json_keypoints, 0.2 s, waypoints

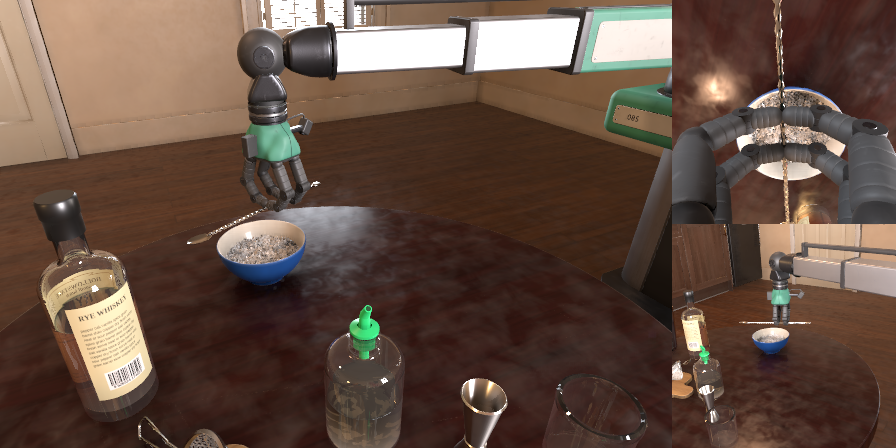R 857 -171 111, 0 0 -100, -45 90 0, 0, tips 18 -8 130, 18 7 130, -18 7 130, -18 -7 130. Camera 1035 507 444, -34 -81 -47, -92 40 -2
{"arm": {"points": [857.1, -171.4, 230.9, 861.4, -179.8, 110.9, 852.5, -161.9, 111.0], "thumb": [18.4, -8.1, 129.8], "index": [18.4, 6.5, 130.0], "middle": [-18.4, 6.9, 130.0], "ring": [-18.4, -7.4, 130.0]}}

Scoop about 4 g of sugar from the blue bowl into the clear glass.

{"arm": {"points": [840.5, -207.3, 231.4, 844.5, -216.6, 111.4, 833.3, -200.0, 111.4], "thumb": [18.4, -6.5, 129.2], "index": [18.4, 2.4, 127.6], "middle": [-18.4, 2.7, 127.7], "ring": [-18.4, -3.0, 127.7]}}
